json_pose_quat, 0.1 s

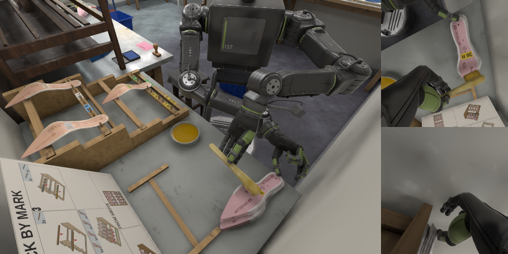R 576 217 834, 96 -1 -27, 4 99 10, 39, tips 12 20 124, 24 74 126, 6 74 125, -10 40 66, -22 39 60. L 633 27 937, 87 -35 -34, 33 -9 94, 4, tips 12 -39 123, 21 -56 127, 4 -58 126, -12 -57 121, -28 -65 110. Base. Camera 928 -15 1387, -65 -16 -75, -23 97 -1
{"right": {"position": [0.576, 0.217, 0.834], "rotation": [0.602, 0.048, 0.797, 0.029], "gripper": 0.039, "thumb": [0.012, 0.020, 0.124], "index": [0.024, 0.074, 0.126], "middle": [0.006, 0.074, 0.125], "ring": [-0.010, 0.040, 0.066], "little": [-0.022, 0.039, 0.060]}, "left": {"position": [0.633, 0.027, 0.937], "rotation": [0.482, 0.669, 0.472, 0.312], "gripper": 0.004, "thumb": [0.012, -0.039, 0.123], "index": [0.021, -0.056, 0.127], "middle": [0.004, -0.058, 0.126], "ring": [-0.012, -0.057, 0.121], "little": [-0.028, -0.065, 0.110]}, "base": [0.000, 0.000, 0.000]}

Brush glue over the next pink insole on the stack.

{"right": {"position": [0.577, 0.216, 0.831], "rotation": [0.600, 0.050, 0.798, 0.029], "gripper": 0.041, "thumb": [0.022, 0.018, 0.125], "index": [0.023, 0.074, 0.125], "middle": [0.006, 0.075, 0.125], "ring": [-0.011, 0.040, 0.066], "little": [-0.021, 0.039, 0.059]}, "left": {"position": [0.608, 0.033, 0.930], "rotation": [0.542, 0.631, 0.445, 0.332], "gripper": 0.000, "thumb": [0.014, -0.051, 0.118], "index": [0.020, -0.047, 0.124], "middle": [0.004, -0.058, 0.125], "ring": [-0.011, -0.053, 0.119]}}
